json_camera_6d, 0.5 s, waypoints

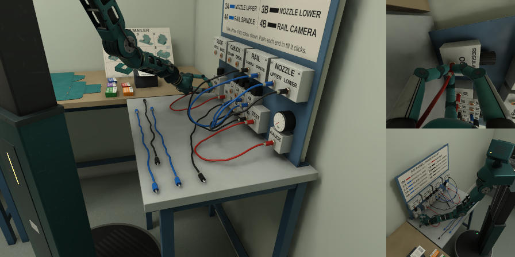R 75 -191 1209, 95 14 29, 32 -40 -86, 7, tips 0 -12 152, 10 6 151, -10 6 152. Base. Camera 444, 2 -89 -46
{"arm": {"position": [0.075, -0.191, 1.209], "rotation": [0.008, -0.907, 0.422, 0.318, -0.397, -0.861], "gripper": 0.007, "thumb": [0.000, -0.012, 0.152], "index": [0.010, 0.006, 0.151], "middle": [-0.010, 0.006, 0.152]}, "base": [0.000, 0.000, 0.000]}

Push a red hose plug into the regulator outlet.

{"arm": {"position": [0.086, -0.192, 1.212], "rotation": [0.010, -0.906, 0.422, 0.319, -0.397, -0.860], "gripper": 0.025, "thumb": [0.000, 0.014, 0.135], "index": [-0.020, -0.011, 0.126], "middle": [0.022, -0.012, 0.125]}, "base": [0.000, 0.000, 0.001]}
